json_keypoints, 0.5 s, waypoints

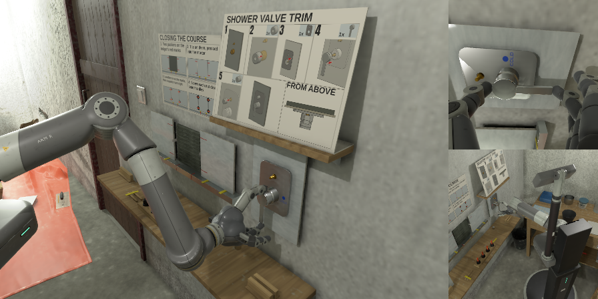R 761 279 237, 72 70 -2, -1 -2 -100, 106, tips 0 -67 176, 30 94 176, 0 62 178, -30 97 176. Base. Camera 665 -517 749, -2 93 -37, 100 2 0
{"arm": {"points": [674.7, 195.2, 239.6, 761.3, 279.9, 300.2, 760.1, 277.8, 174.5], "thumb": [0.0, -66.9, 175.7], "index": [30.3, 94.1, 176.3], "middle": [0.0, 62.1, 177.9], "ring": [-30.3, 96.8, 176.0]}, "base": [0.0, 0.0, 0.000]}

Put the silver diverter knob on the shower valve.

{"arm": {"points": [653.4, 175.1, 240.4, 739.7, 260.7, 313.1, 738.0, 258.1, 162.8], "thumb": [0.0, -77.6, 176.0], "index": [30.3, 121.6, 159.3], "middle": [0.0, 75.1, 177.9], "ring": [-30.3, 120.8, 160.2]}, "base": [-0.1, 0.0, 0.000]}
